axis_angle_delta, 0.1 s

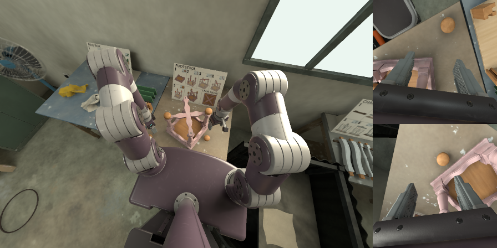R 390 -71 964, -1 0 -100, -58 81 1, 70. L 281 329 947, 0 -1 -100, 60 80 -1, 73. Base. Camera 4 18 1681, 44 12 -89, 26 -97 0

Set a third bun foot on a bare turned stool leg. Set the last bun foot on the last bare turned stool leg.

right position: -1.1 0.3 -5.0; rotation: 0.00 0.00 1.00 19.0
left position: -1.1 1.9 -4.5; rotation: 0.02 0.01 1.00 24.5
base: 0.0 0.0 0.0
